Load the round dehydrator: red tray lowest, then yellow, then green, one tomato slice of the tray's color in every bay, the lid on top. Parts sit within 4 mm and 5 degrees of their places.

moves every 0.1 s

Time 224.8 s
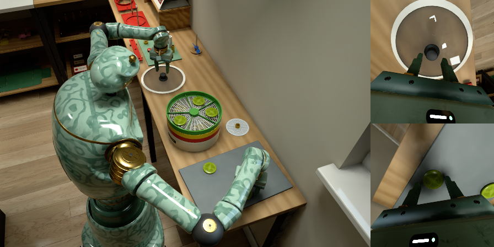C549 R558775398500600500404500528061e515723339 L469768573500600500405500530046e397709576

R498512501
R499508500
hold
R499501500
hold
R500500500500500500492
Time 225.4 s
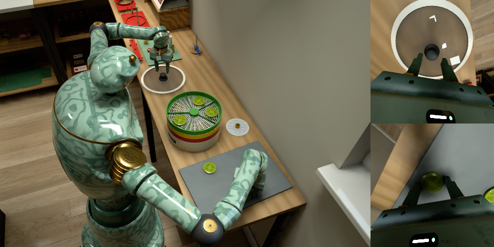C549 R557778399500600500404500528061e515724339 L469768573500600500405500530046e397709576

hold
hold
hold
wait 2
R498490501
R496480504500499500500
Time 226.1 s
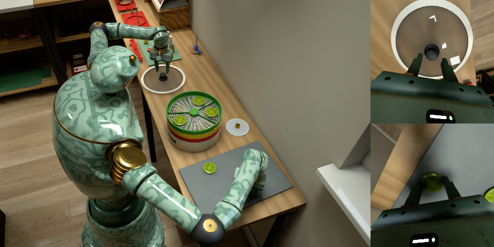C549 R557777399500600500404500528053e515724339 L469768573500600500405500530046e397709576

R490471513500494500500
R483468524500489500500
R476467532500486500500
R473467537500484500500
R471467539500483500500
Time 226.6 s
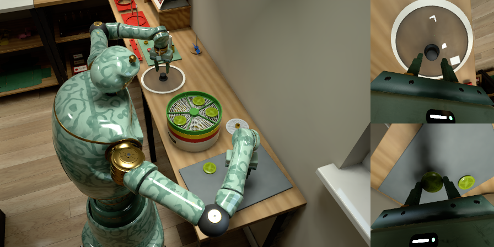C549 R548761411501600500400501509053e520717345 L469768573500600500405500530046e397709576

R471467539500482500500
R471468539500483501500
R472468539500483501500
R471469540501483501500
R470471540501482501500
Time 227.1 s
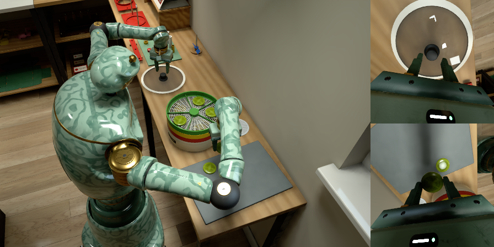C549 R534744432500600500403500478053e528705361 L469768573500600500405500530046e397709576

R469475542500482500500e509482543
R469481544500482500500e508488547
R467489546501483500500e505492550
R467496546501483500500e502496551
R466498546501483500500e499500552
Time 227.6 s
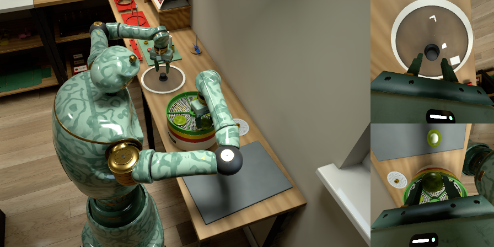C549 R518736455501600500414500448053e531699386 L469768574500600500405500530046e397709576

R466502546500483501500e496504554
R467504547500483501500e492506554
R468505547501483500500e488508553
R469505544502484500500e485509550
R472506539501486500500e484509543
